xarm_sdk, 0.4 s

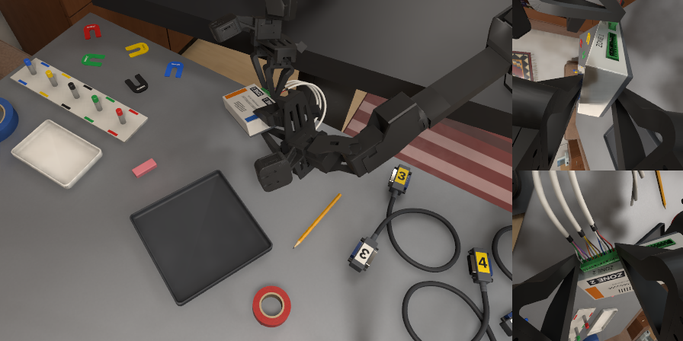R 340 -64 107, 43 16 -89, 68 59 43, 42. L 431 -48 128, -33 -85 -40, 20 36 -91, 30. Camera 857 100 689, -50 -17 -85, -38 92 4
right.set_servo_cartesian([340.0, -63.8, 106.6, 154.0, 8.1, 127.1])
right.set_gripper_position(543)
left.set_servo_cartesian([430.8, -47.6, 128.2, -113.8, 2.9, 157.6])
left.set_gripper_position(381)

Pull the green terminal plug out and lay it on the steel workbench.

right.set_servo_cartesian([339.7, -63.7, 106.6, 154.4, 7.7, 126.1])
right.set_gripper_position(412)
left.set_servo_cartesian([430.7, -47.5, 127.2, -113.6, 2.5, 158.0])
left.set_gripper_position(247)
